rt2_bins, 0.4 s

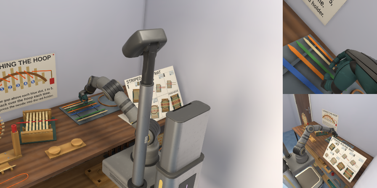R 648 -6 48, -1 0 -100, 100 -1 -1, 7, tips 14 25 91, 15 54 92, 5 36 62. Base. Camera -763 869 990, 64 -62 -46, -67 -74 8

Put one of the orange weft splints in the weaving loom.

0 128 127 124 128 128 128 232 128 128 128 128 128 128 128 128 128 128 128 128
